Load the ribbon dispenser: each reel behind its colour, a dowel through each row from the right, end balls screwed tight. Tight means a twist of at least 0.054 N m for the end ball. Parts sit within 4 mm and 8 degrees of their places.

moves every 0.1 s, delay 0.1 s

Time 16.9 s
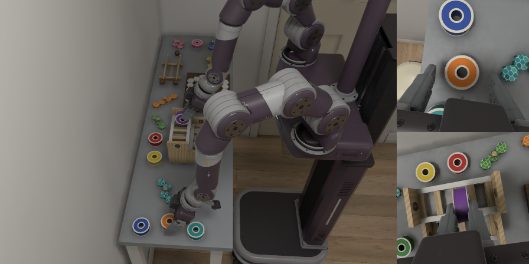C549 R484747479453588503505500600020e532631487 L473774390454588505510500599078e514657392

R499513501 L497506501500499501460
R501509501 L499502501500500501460
R501506501 L500501501500500500490
R500503501500500500515 L500501501500500500490
R501501501500500500507 L500501501499500500490
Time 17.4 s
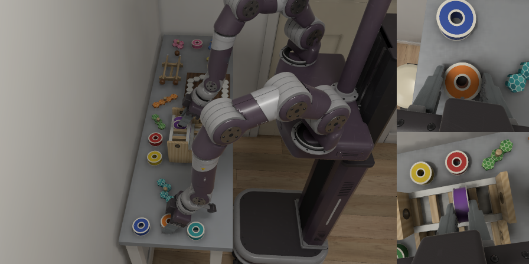C549 R483753479453588503505500600020e530636486 L472776390453588505509500600055e513659392

hold
L501501501
L501499501
L501489501500500500500
R501497501 L501477504500502501500
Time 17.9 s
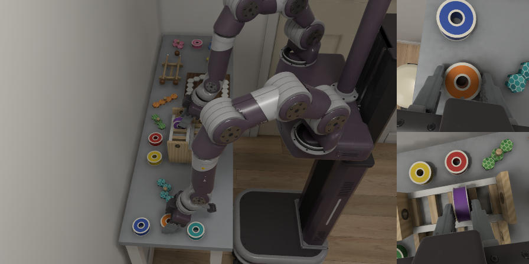C549 R483754479453588503505500600027e530636486 L472776390453588504509500600055e514657392

R504486501 L506467515502507503500
R507474500498499500500 L511465527504512505500
R511469498492497499500 L514470534505515507500
R513470496487495498500 L515476536506516508500
R512479498486494498500 L513482532505514507500
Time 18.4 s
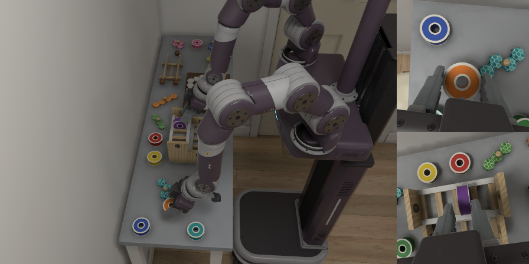C549 R486743478454588495502507600027e538626492 L476761401448584517526497596055e518644395

R510487500487494498500 L511486527504512505500
R509491499488495497513 L510488525504512505500
R511491497486494497500 L511487529505513506500
R512490496483492497500 L514484534506516507500
R514489496482492496500 L516482537506517508500
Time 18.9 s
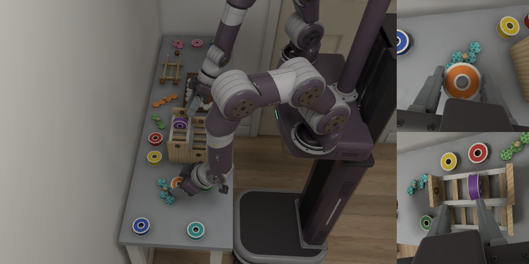C549 R492736477460585466491534594040e539622502 L482753418445575537551495586055e520641397

R515489497482492496500 L517481537506517508500
R515489497482492497500 L517481536506517508500
R515489497481492497500 L517481537506517508500
R514488497481492497500 L517482537506517508500
R514487498481492497500 L517482536506517508500
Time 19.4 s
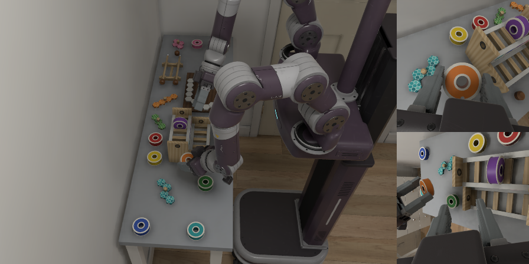C549 R499731475470573438483560579040e534622513 L490744435449564557573496569055e521639401

R514487498481492497500e492507513 L517482536505517508500e496498511
R513488498482492497500e488515520 L519482536505517508500
R511489499484493498500e488514517 L519482536506517508500
R509491500488494498500e490512513 L517482534506517507500
R506495499493497499500 L515485529505515506500
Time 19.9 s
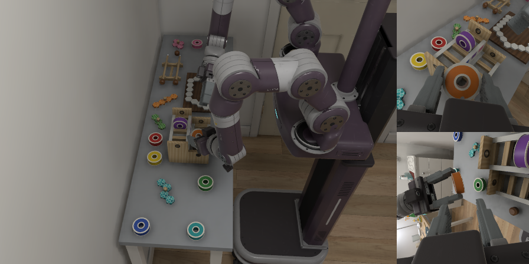C549 R505725474483552416478581555040e529628521 L499735453461552576590503544055e520637409

R503498499497499500500 L513488522504511505500
L509493512503506503500
hold
R500499500 L501499500
hold
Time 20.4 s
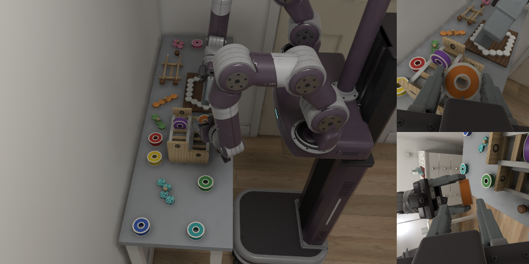C549 R506724474485549414478583551040e529628522 L503731461469547583595506532055e520636412

hold
hold
R501506493
R499513484501500501500
R498517477
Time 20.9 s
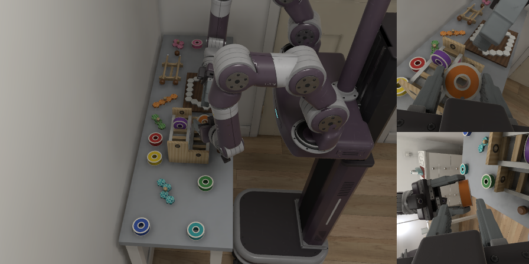C549 R505727471485549414477583551040e527631519 L503731461469547583595506532055e520636412

R497518474501500501500
R498514478 L501499500
R499508485500500501460
R500503493
R500501497
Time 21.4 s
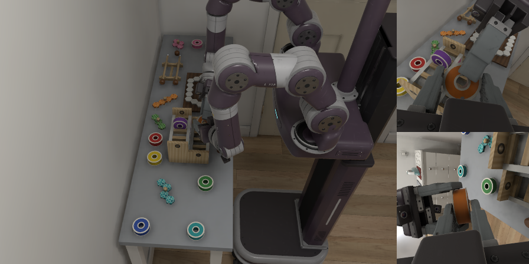C549 R504733462485549414476582551019e523636512 L503732461469547583594506532055e520636412

hold
hold
hold
L502498501500501500519
hold
hold
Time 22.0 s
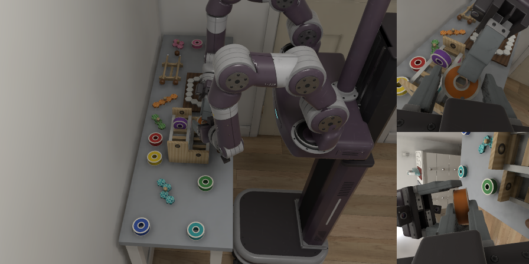C549 R504733461485549414476582551020e523637511 L503731461469547583595507531074e520636412

hold
R501499501501500500500 L501498499501500500504
R502498506503501500500 L504494491
R504497511505502501500 L507491480500498500500
R505502509510504502500 L507495469498493497500
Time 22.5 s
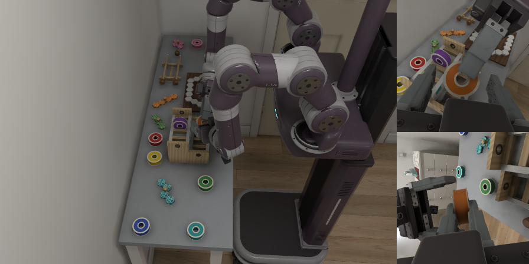C549 R504733464484553417477580555020e525634512 L504729457469547583594506532078e521634407

R504508504514506502500 L504502463497488494500
R504512502516507502500 L500509462496485493500
R503512502517508502500 L498513465495484493500
R503512503518508503500 L498515467495483492500
R504512503518507503500 L498516469495483492500
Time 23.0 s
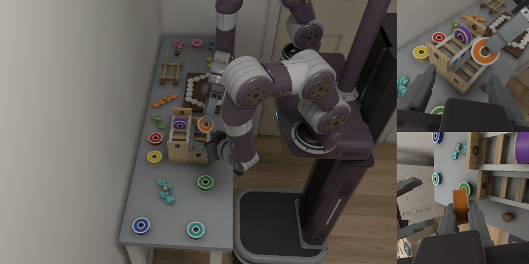C549 R506740466470574440483558580020e531629503 L504735436454558567581497558078e526633395

R505511503517507502500 L498516469495483492500
R505511503517508502500 L497516469495484492500
R504510504517508503500 L498515468495484492500
R504510504517508503500 L498516468495483492500
R504510504517508502500 L499516468495483492500
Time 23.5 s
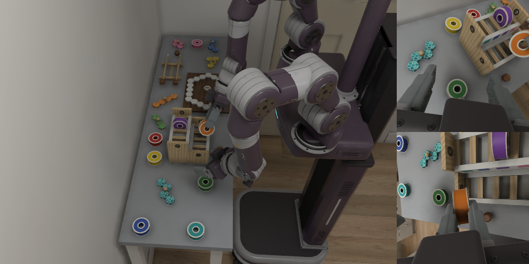C549 R507745467461586466492533594020e540627491 L502743421446568550563493578078e528635388

R504510504517507502500 L499515469495483492500
R505510504517507502500 L499515469494483492500
R505509504517507503500 L499516469494483492500
R505507503514506503500 L499516468495483492500
R504505503510505502500 L500515468495484492500
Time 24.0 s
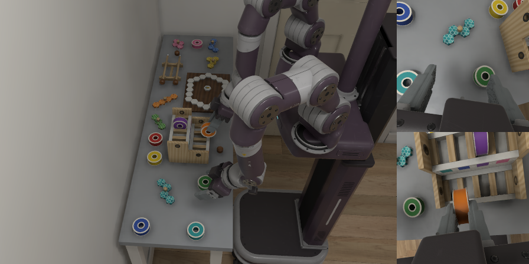C549 R509750468456590497503505600020e544630477 L502751405445579528536492593078e529638385

R502503503506503501500 L500514468495483492500
L500514469495483492500
L500514469494483492500
L501514470494484492500
L501512474495486493500
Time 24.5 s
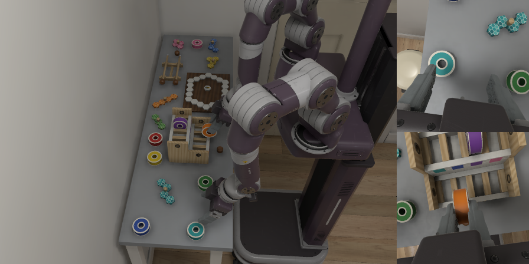C549 R510751469455589502505500600020e544631474 L501759388452587506507497600078e528640383

R501499500 L501508481497490495500
L500504490498494497500
hold
L501499500
hold
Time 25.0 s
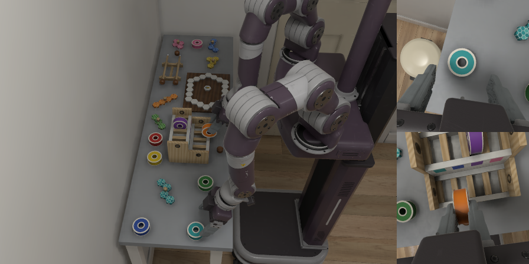C549 R510751469455589502505500600020e544631473 L501762383456590499497500600078e528641383

R499500501 L500501500
R493504501 L496509500
R486509502 L491519500
R483516502 L486527500499499500500
R484521502 L485530500
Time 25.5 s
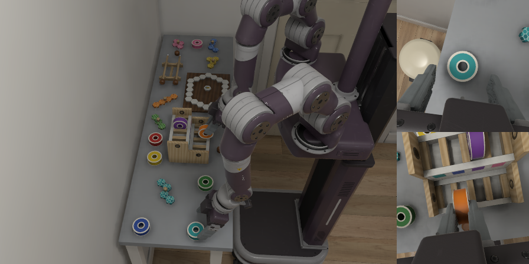C549 R505755469455589503505500600020e539635474 L497769382456590498496500600078e524649383

R488521502 L489523500
R493518501 L494514500500500500460
R498513501 L498506501500500500460
R501509501 L500502501500500500460
R501505501 L501500501499500500490
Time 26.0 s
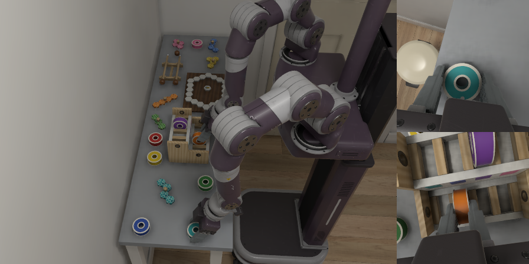C549 R501764469455589502505500600020e535644473 L494777382456590498496500600054e521656383

R501503501500500500514 L501500501499500500490
R501501501500500500507 L501500501500500500490
hold
hold
L501498501
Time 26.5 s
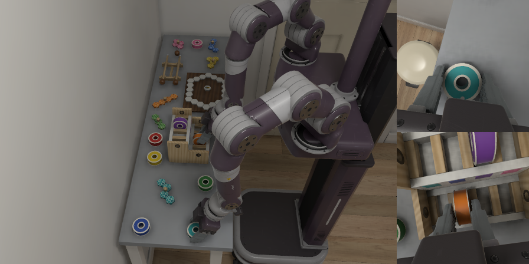C549 R501765469455589502505500600027e534645473 L494777382456590498496500600054e521656383

L501488501
R501497501 L501476503500501501500
R504486501 L501468514501506503500
R506474501498499500500 L502467526503512505500
R506467501493497499500 L503471534504516507500
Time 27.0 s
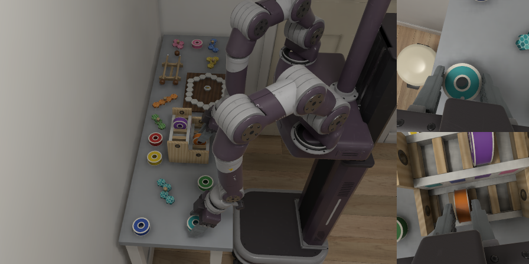C549 R502760469455589501505501600027e536640474 L494766387453588503504499600054e523646386

R505466502487495498500 L503476537505517508500
R503470502483493498500 L503481538505517508500
R502475503482492498513 L503483538505517508500
R502479504482492497500 L504483538505517508500
R503481503482492497500 L504483537505517508500
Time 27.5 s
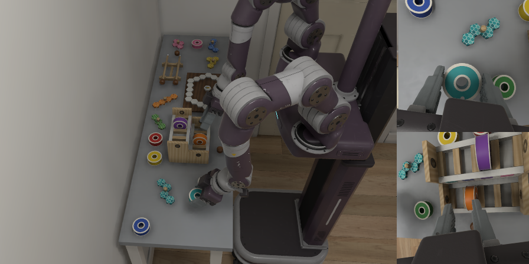C549 R503745470460587472494528596040e541627492 L495756406446581524534495594054e525641390

R503481503481492497500 L504483537505518508500
R503481503481492497500 L504483537505518508500
R503481503481492497500 L505483538505517508500
R503481503481492497500 L506483537505517507500
R503480504481492497500 L506483537505517507500
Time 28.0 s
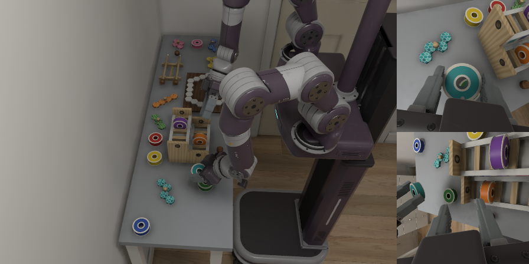C549 R504736472470574440484558580040e535625508 L497747425447571546561495579054e524638396

R503480504481492497500 L505483537505517508500
R504480504482492497500 L506483537505517508500
R504481504482492497500 L506483536505518508500
R503483504484493498500 L507483536505518508500
R502487504488495498500 L507483536505517508500
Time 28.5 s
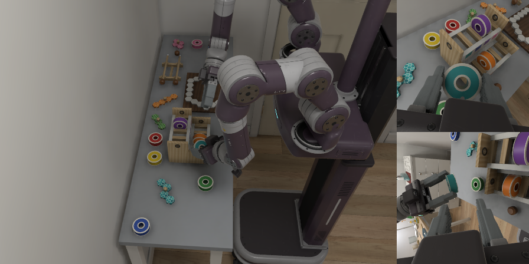C549 R506726474483553417478580556040e530627520 L500739444455560566583499556054e523636404

R502492502493497499500 L507483535504517507500
L507484534504517507500
L506486529504514506500
L505489522504510505500
L503493512502506503500
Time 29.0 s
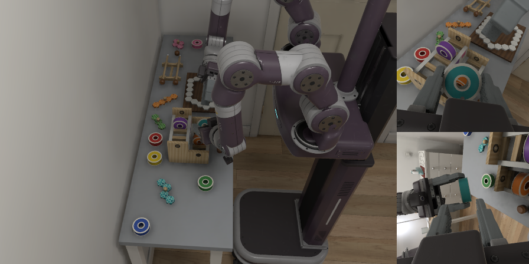C549 R506724474486548414477583551040e529629522 L503732460468551580594506534054e522634413

hold
hold
hold
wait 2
L501500499
hold
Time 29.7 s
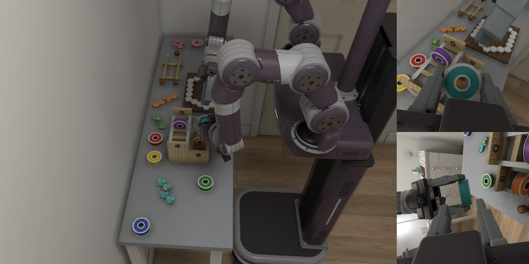C549 R506724474486548414477583551040e529629522 L503732461469551581595507532054e522634413

hold
hold
R500506492
R499512483501500501500
R498517475
R498518472501500501500
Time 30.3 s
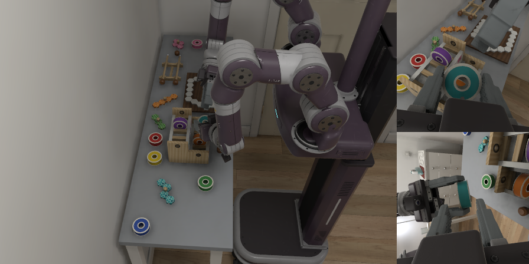C549 R505729468485549414477583551040e526632517 L503732461469551580595507532054e522634413

R498515477
R499509485500500501460
R500504492
hold
R501500499
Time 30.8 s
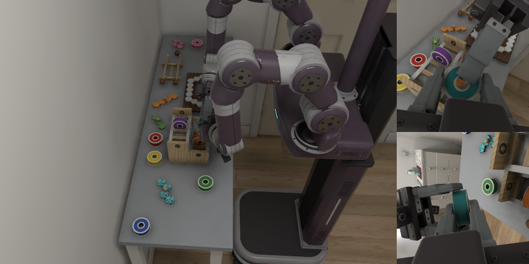C549 R504733461485549414476582551019e523637511 L503732461469551580595507532054e522634413

hold
hold
L501498501501500500519
hold
hold
hold
